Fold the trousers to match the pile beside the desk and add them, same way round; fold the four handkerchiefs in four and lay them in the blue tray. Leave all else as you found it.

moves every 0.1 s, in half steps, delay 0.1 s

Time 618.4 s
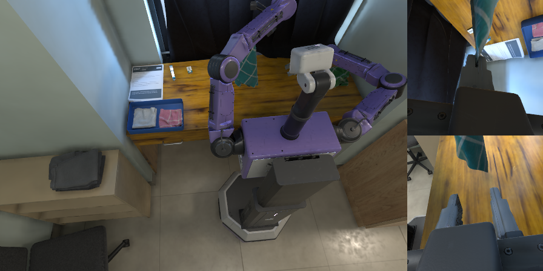C562 R606745478409541490489500599040e691701411 L550687475459587529443500418001e515655400

hold
hold
hold
hold
hold
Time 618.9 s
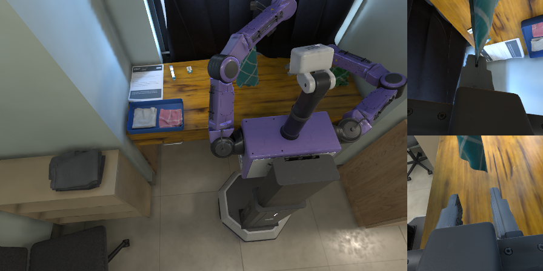C562 R606745478409541490489500599040e691701411 L550687475459587529443500418001e515655400

hold
hold
hold
hold
hold
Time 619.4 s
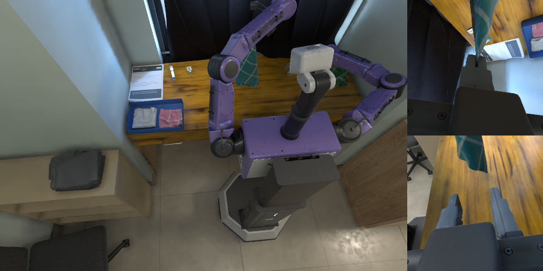C562 R606745478409541490489500599040e691701411 L550687475459587529443500418001e515655400

hold
hold
hold
hold
hold
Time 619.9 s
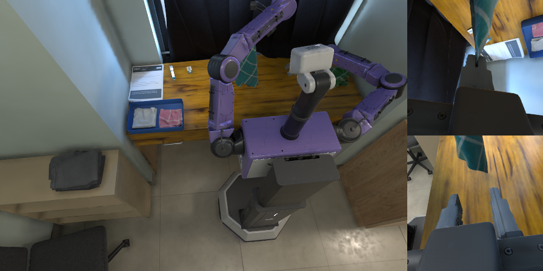C562 R606745478409541490489500599040e691701411 L550687475459587529443500418001e515655400

hold
hold
hold
hold
L498500499499488496500
R498500499 L495502496499472489500
